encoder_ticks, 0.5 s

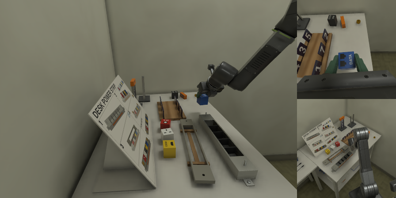R joints 14 52 97 -94 32 -46, 626 -264 117, 32 -63 -70, -89 -45 0, 44. Torso joints 490. Base. Camera 628 550 418, 34 -86 -37, -94 -34 -6
2212,2639,3149,976,2417,1520,44,490,0,0,2048

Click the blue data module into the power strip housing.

2006,2574,3232,1175,2544,1561,30,490,0,0,2048
